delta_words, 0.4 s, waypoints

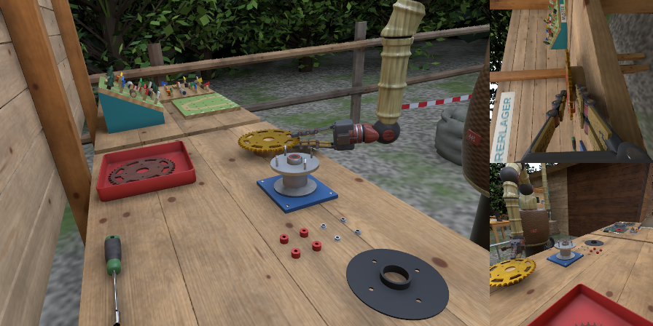R 148 392 1024, -98 9 18, 9 100 -2, 20. Base. Camera 435, -3 41 91, 100 8 0

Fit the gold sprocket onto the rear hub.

R left 16 away 3 tipaway 0 close 1 B500500500
